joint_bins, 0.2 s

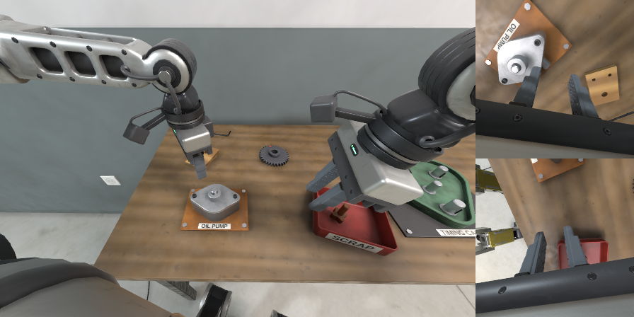R joints 119 39 -102 128 -66 65 -17, 311 -51 970, 0 30 -95, 98 17 5, 26. L joints 118 56 -110 128 -75 84 -153, 336 199 932, 0 0 -100, 66 75 0, 40. Torso joints 333. Base. Head 19 44. Camera 118 26 1210, 68 23 -70, 32 -95 0

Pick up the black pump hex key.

131 127 125 127 133 107 195 61 125 117 122 93 129 126 181 94 128 128 128 128 128 128
